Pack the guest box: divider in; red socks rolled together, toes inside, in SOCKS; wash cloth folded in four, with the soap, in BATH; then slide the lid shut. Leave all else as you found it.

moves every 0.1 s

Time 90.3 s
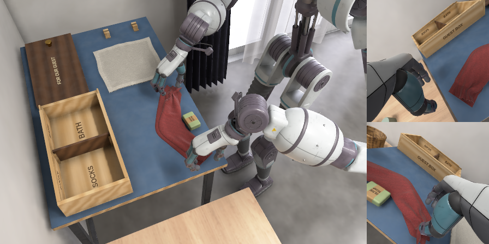C554 R488743473496600495419494442052t521522653i530594655m506594654e551717596 L519731380501600499597500524052t521478653i530406654m506406654e653705363

R498499500497473501500 L507490460501526500500
R498499500498473501500 L507490460501526500500
R497499499498473501500 L507490460502526500500
R497499499497473501500 L507490459502526501500
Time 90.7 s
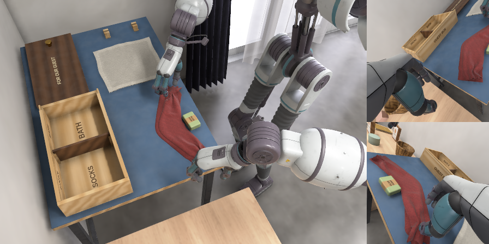C554 R488743472496600492447491415052t521522653i530594655m506594654e533702608 L522727365501600499599499487052t521478653i530406654m506406654e659683345

R497499499497474501500 L506490459501526501500
R497498500497474501500 L506489459501526500500
R497499499498474501500 L506489461501525500500
R497499500498482501500 L504493473501517500500
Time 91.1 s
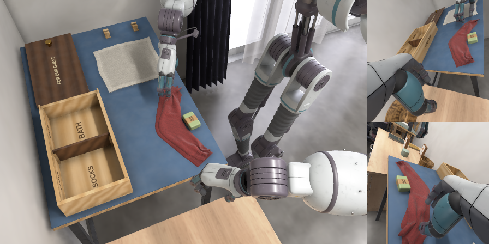C554 R488742471498599488482488402052t521522653i530594655m506594654e515686614 L525722348500600500587500451052t521478653i530406654m506406654e658671337

L502498488
hold
L501499501500500500500
hold
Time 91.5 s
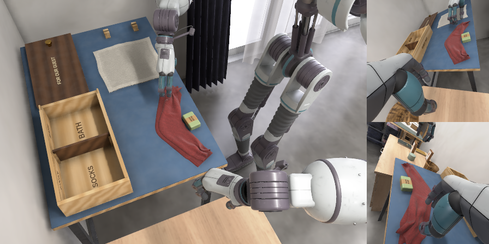C554 R487742471498599487489487402052t521522653i530594655m506594654e513683615 L525721345500600500584500446052t521478653i530406654m506406654e657671337

hold
hold
hold
L501500500
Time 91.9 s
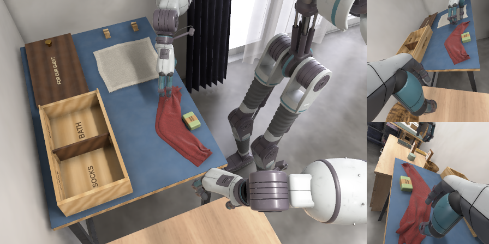C554 R487742471498599487489487402052t521522653i530594655m506594654e512683615 L525721345500600500584500446052t521478653i530406654m506406654e657671337

Re510511497
Re520521495
Re526527493
Re526527491
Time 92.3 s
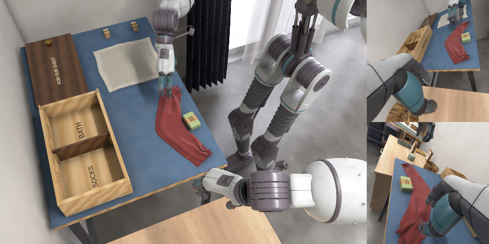C554 R487742471499599487489487402052t521522653i530594655m506594654e519690613 L525721345500600500584500446052t521478653i530406654m506406654e657671337

Re527528489
R500500499e528528487
Re529529485
Re529529483
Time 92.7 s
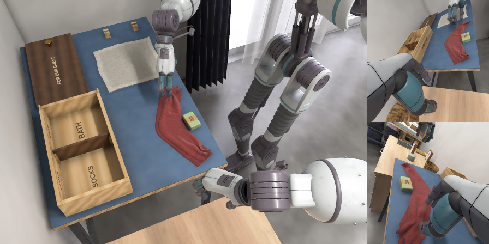C554 R487742471499599486489486402052t521522653i530594655m506594654e530701608 L525721345500600500584500446052t521478653i530406654m506406654e657671337

R501501500e529528481
Re529527479
Re529526476
Re529526474
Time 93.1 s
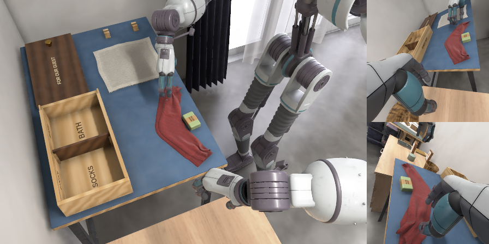C554 R487742471498599486489486402052t521522653i530594655m506594654e543712600 L525721345500600500584500446052t521478653i530406654m506406654e657671337

Re529525472
Re528524470
Re527523468
R501500499e527521466
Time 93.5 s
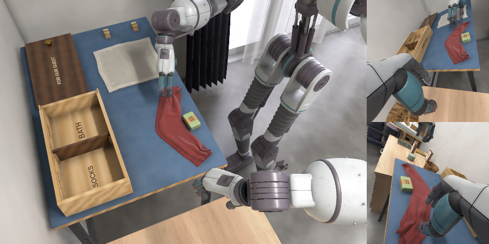C554 R487742471498599486489486402052t521522653i530594655m506594654e555722588 L525721345500600500584500446052t521478653i530406654m506406654e657671337

Re526520464
Re525518463
R501501500501499499500e524517462
Re522515460
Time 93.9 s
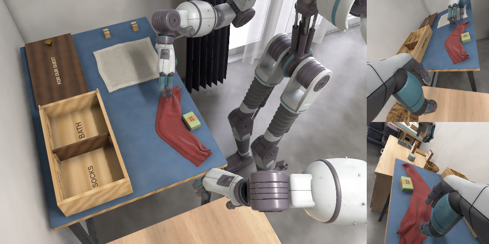C554 R487742471499599486489486402052t521522653i530594655m506594654e566730573 L525721345500600500584500446052t521478653i530406654m506406654e657671337

Re521513459
Re521512459
R500499499e519510460
Re512506473
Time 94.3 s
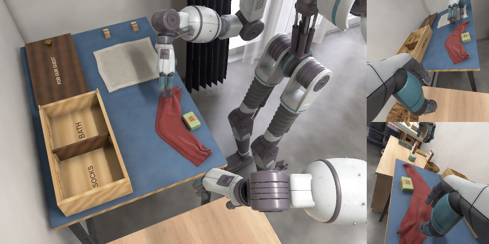C554 R487742471499599487489487401052t521522653i530594655m506594654e575735556 L525721345500600500584500446052t521478653i530406654m506406654e657671337

hold
hold
R500502502
R501507508e501496519
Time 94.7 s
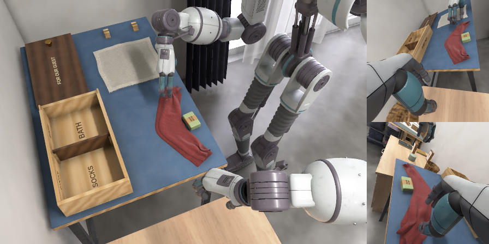C554 R487742472499599487489487401052t521522653i530594655m506594654e576735554 L525721345500600500584500446052t521478653i530406654m506406654e657671337

R502514516e502491537
R502518521e502488547
R502518521e502487544
R502519516e505490529
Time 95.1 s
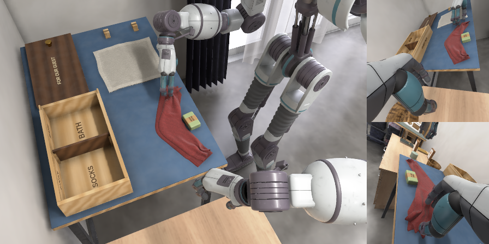C554 R488748478499599487489487401052t521522653i530594655m506594654e576731570 L525721345500600500584500446052t521478653i530406654m506406654e657671337

R501518509e508495512
R500512503e507498504
R500505500e503500501
Re502500501
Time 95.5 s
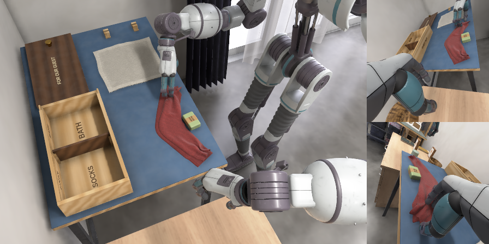C554 R488753481499599487489487401052t521522653i530594655m506594654e578729573 L525721345500600500584500446052t521478653i530406654m506406654e657671337

hold
hold
R500504498503500500500t501502501i500497500m500498500
R500505496506500500500t500505501i500495500m500495500
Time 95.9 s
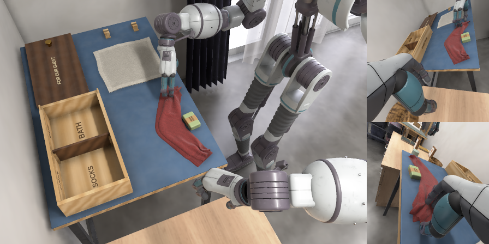C554 R488753481499599488489488401051t521523653i530594655m506594654e577729573 L525721345500600500584500446052t521478653i530406654m506406654e657671337

R499505496i500495500
R499504497t500505500i500495500m500495500
R499504497t500507499i500495500m500495500
Ri500495500m500495500
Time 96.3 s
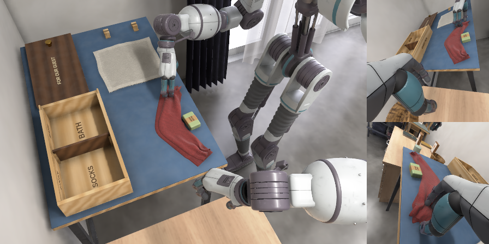C554 R488753481499600495489495401044t521523654i530588655m506588654e574730572 L525721345500600500584500446052t521478653i530406654m506406654e657671337

R500504497498500500500i500494500m500495500
R500503496497500500500t500505500i500494500m500495500
Rt501505500i500494500m500495500
R499504497t501505500i500494500m500495500
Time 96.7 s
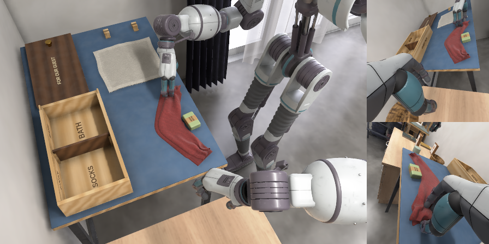C554 R488753480499600493489493401035t521526653i529582655m506583654e574730572 L525721345500600500584500446052t521478653i530406654m506406654e657671337

R499504498497500500500t501506500i500494500m500495500
R500504497t500506500i500494500m500495500
R500504498497500501500t500507500i500494500m500495500
R500504497497500501500t500507500i500493500m500495500
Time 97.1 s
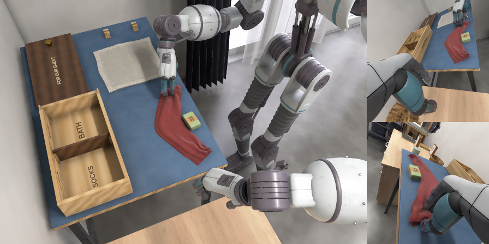C554 R488753479499600492489492401027t521528654i529575655m506577654e575730572 L525721345500600500584500446052t521478653i530406654m506406654e657671337

R500505497497500500500t500508500i500493500m500495500
R499505497497500500500t500508499i500493499m500495500
Rt501509499i500493499m500495500
R499505498t501508499i500493499m500495500
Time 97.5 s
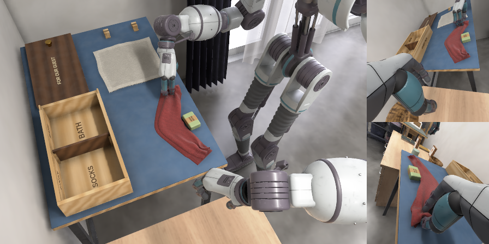C554 R488753478499599489489489401014t521534654i529567655m506571655e575730572 L525721345500600500584500446052t521478653i530406654m506406654e657671337

Rm500495500
R500502498t500506500m500495500
R500489495505500499500t500506500m500494500
R499474491512500498500t500506500i500498500m500494500e467506487
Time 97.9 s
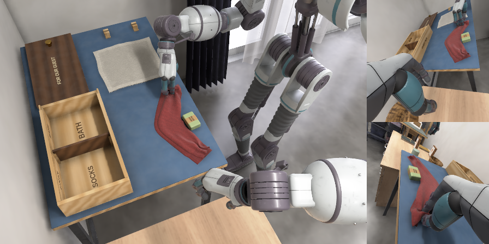C554 R488752478499600491489491401002t521540654i530562655m506565655e574730571 L525721345500600500584500446052t521478653i530406654m506406654e657671337

R497467483518500498500t500507500e448508476
R497472476522500498500t500508499e438508465
R496483467523500498500t501510497i500494498m500497498
R496494461523500497500t502524492i499486494m501492495e432499457
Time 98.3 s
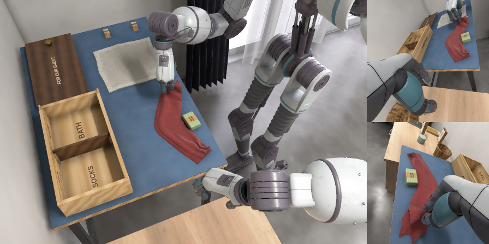C554 R487741470502598520489520403000t521541655i530562655m506562656e551733558 L525721345500600500584500446052t521478653i530406654m506406654e657671337

R496505459521500497500t504536485i499478490m501488493e430491465
R495513461520500498500t505540483i498475488m501487493e432485472
R497524468520500497500e440483475
R497528474520500498500t504538483m502490494e448482476
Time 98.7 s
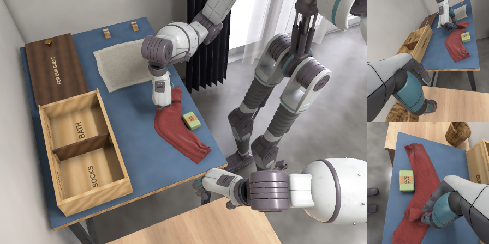C554 R486745457505589545490546412000t522543654i530562655m504558653e523728545 L525721345500600500584500446052t521478653i530406654m506406654e657671337

R498520484513500499500t502527489i499487494m502499497e466486485
R499506492t500505497i499507500m501517502e481491496
R501498497t499489499i499520501m500523501e489494503
R501497498t499484500i499523499m500521501e490495504
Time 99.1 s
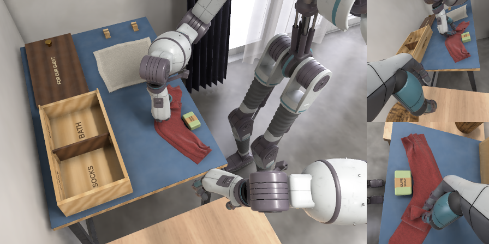C554 R485751451506580560491560420000t522546652i530566655m506566653e512724541 L525721345500600500584500446052t521478653i530406654m506406654e657671337

R499497497t499482501i499522499m500518500e489494503
R499498496t499492500i500509499m500509500e490494502
R500499496t500499500i500502500m500504500e490494501
R500497495t500500501m500502501e488493500
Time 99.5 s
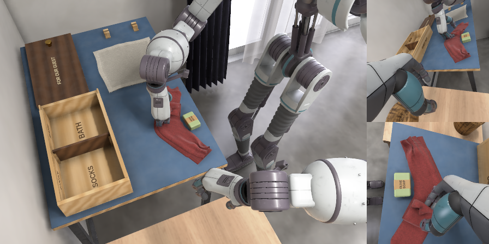C554 R485749450506581559491559420037t521529653i530587654m506586654e508721542 L525721345500600500584500446052t521478653i530406654m506406654e657671337

R499491490t500497501i500503501m500505501e482489495
R498483484499500499500t500493500i500507500m500509501e476485490
R497480484496500500500t500490500i500510500m500510500e476484497
R499483491491500500500e482487512
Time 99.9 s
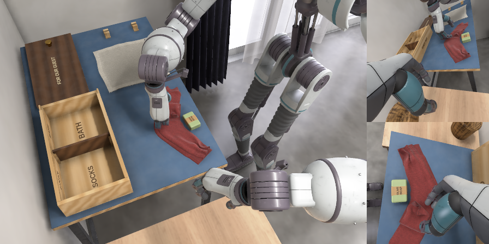C554 R484744444506582557491557419049t521524653i530593655m506594655e499716540 L525721345500600500584500446052t521478653i530406654m506406654e657671337

R500488502484500501500e498494534
R501492511477500502500
R502496517474501502500
R502498520473501503500
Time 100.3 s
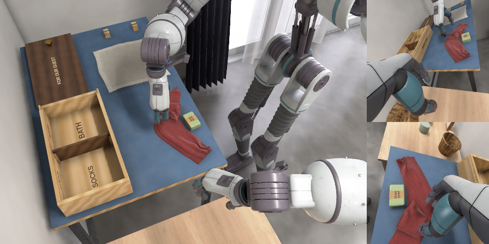C554 R484740446504595532490532406058t521519654i530597654m506598655e502714558 L525721345500600500584501446052t521478653i530406654m506406654e657671337

R502499520473500503500
R502499520474500503500
R501500520474500503500
R501501520475501503500
